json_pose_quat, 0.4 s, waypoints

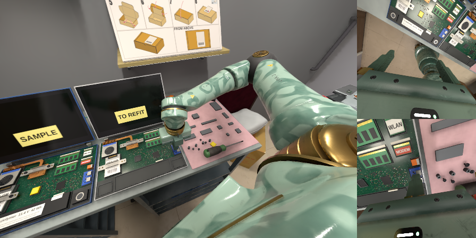R 373 -194 33, 1 0 -100, -28 -96 0, 0. L 400 284 272, 0 0 -100, 0 -100 0, 110. Base. Head -36 46. Camera 148 -47 479, 56 -41 -72, -59 -81 0
{"right": {"position": [0.373, -0.194, 0.033], "rotation": [0.001, 0.990, -0.140, 0.004], "gripper": 0.000}, "left": {"position": [0.400, 0.284, 0.272], "rotation": [0.000, 1.000, 0.001, 0.000], "gripper": 0.110}, "base": [0.000, 0.000, 0.000], "head": [-0.627, 0.803]}

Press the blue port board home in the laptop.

{"right": {"position": [0.372, -0.195, 0.024], "rotation": [0.000, 0.990, -0.140, 0.002]}, "left": {"position": [0.401, 0.284, 0.272]}, "head": [-0.624, 0.803]}
